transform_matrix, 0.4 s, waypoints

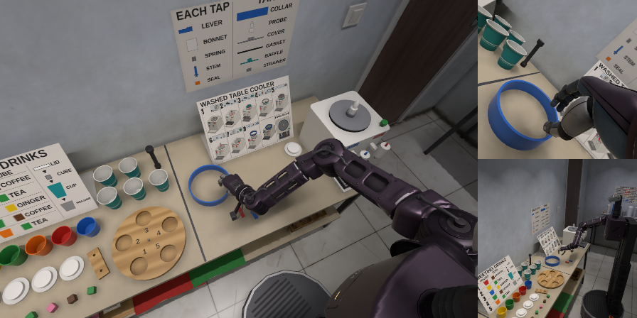R 570 -25 120, 37 0 -93, 93 -2 37, 24, tips 13 21 105, 20 58 105, 5 58 105, -8 34 56, -18 33 50. Base. Camera 230 212 988, 40 -35 -85, -63 -77 2
matrix: 0.016 0.928 0.372 0.570 1.000 -0.018 0.003 -0.025 0.010 0.372 -0.928 0.120; gripper: 0.024; thumb: 0.013 0.021 0.105; index: 0.020 0.058 0.105; middle: 0.005 0.058 0.105; ring: -0.008 0.034 0.056; little: -0.018 0.033 0.050
base: 0.000 0.000 0.000

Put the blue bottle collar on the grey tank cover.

matrix: -0.003 0.920 0.391 0.571 1.000 0.002 0.003 -0.011 0.002 0.391 -0.920 0.048; thumb: 0.013 0.021 0.104; little: -0.017 0.033 0.050
